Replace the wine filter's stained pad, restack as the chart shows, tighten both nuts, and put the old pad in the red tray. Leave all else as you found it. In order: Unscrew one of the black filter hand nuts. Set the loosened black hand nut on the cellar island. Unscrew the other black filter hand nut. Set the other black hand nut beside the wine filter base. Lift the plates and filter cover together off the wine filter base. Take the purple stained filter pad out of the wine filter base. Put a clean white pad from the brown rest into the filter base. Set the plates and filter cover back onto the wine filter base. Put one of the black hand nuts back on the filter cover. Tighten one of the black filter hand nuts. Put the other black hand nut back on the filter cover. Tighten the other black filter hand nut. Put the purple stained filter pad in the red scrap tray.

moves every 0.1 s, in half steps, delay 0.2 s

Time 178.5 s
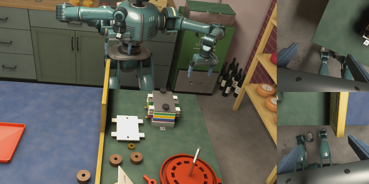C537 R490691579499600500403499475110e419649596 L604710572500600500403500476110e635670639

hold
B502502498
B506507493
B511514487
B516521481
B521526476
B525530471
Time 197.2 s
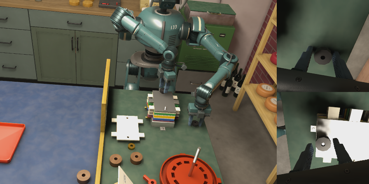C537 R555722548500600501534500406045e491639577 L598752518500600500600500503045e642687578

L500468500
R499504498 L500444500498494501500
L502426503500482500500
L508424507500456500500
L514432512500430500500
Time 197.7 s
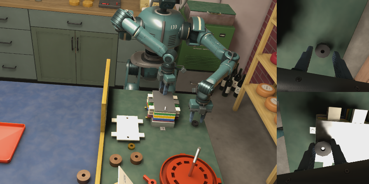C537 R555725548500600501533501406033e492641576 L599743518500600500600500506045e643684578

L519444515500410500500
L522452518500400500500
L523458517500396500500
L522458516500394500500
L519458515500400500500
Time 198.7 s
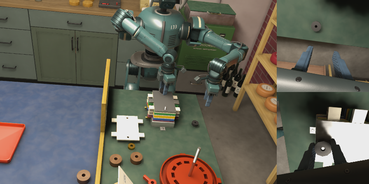C537 R555725548500600501533501406033e492641576 L608718525500600500503500600045e653673584

hold
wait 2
R499504498497476500500
R499504498497450500500
R500504500497422500500
R499504498497400500500
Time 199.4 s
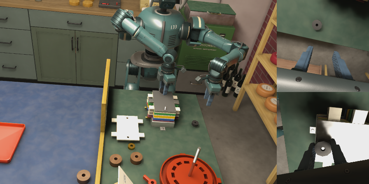C537 R555725548500600501539501408033e492642576 L608717525500600500498500600045e654672585

R499504498497388500500
R500504497497388500500
R500504497497388500500
R502504499496390498512
R502504499496408498500e492512496
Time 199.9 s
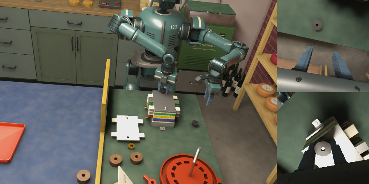C537 R555725548500600501595501470033e488648573 L608717525500600500498500600045e654672585

R503504498497430500500
R500500497499462498500
hold
hold
hold
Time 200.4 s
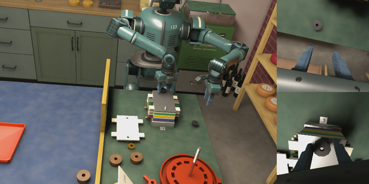C537 R555726547500600500592500540045e487651572 L608717525500600500498500600045e654672585

hold
hold
R492498499
R483496498
R481496508
R482498519
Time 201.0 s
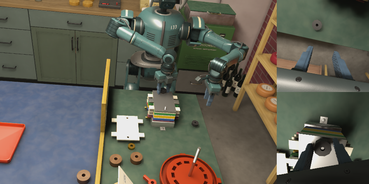C537 R554726547501600500592499540045e486651572 L608717525500600500498500600045e654672585

R475498520
R469498512
R464498500
R466498489
R471498479498502501500
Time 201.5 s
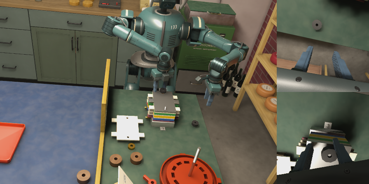C537 R549725551501600500591499541046e480650573 L608717525500600500498500600045e654672585

R478498472
R488498469
R500500464
R511500466
R517500469
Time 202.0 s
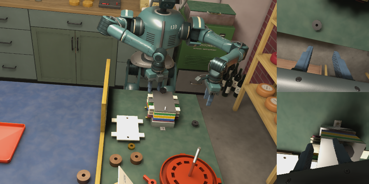C537 R542725547500600501591500540044e475651574 L608717525500600500498500600045e654672585

R522500473
R524500476
R533500487
R536500497
R536500510
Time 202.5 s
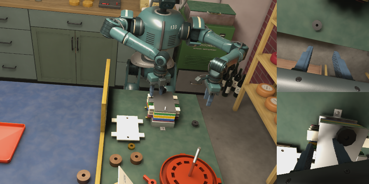C537 R545725539500600500592500540044e480653572 L608717525500600500498500600045e654672585

R530500520
R523500530
R514500537
R501500540
R487500535
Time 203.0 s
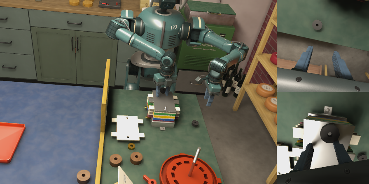C537 R553725540501600499592500539045e486653571 L608718525500600500498500600045e654672585

R482500529
R478500527e479484509
R474500522
R465500514
R464500500
